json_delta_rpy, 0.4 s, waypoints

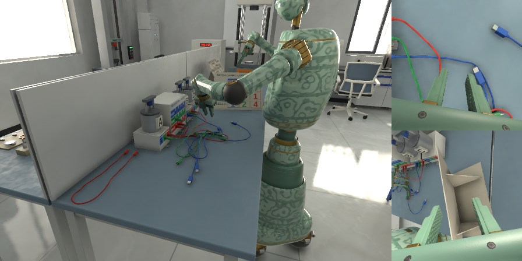R 353 -458 314, 35 55 -75, 26 -83 -49, 50. L 432 138 87, -13 -45 -89, -96 29 -1, 30. Base. Camera 148 1288 499, 27 -87 -40, -95 -30 1

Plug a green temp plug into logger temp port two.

{"right": {"position": {"x": 0.2, "y": -0.1, "z": -0.1}}, "left": {"position": {"x": -22.8, "y": 22.9, "z": -2.7}, "rotation": {"roll": 0.6, "pitch": -0.3, "yaw": -24.7}}}
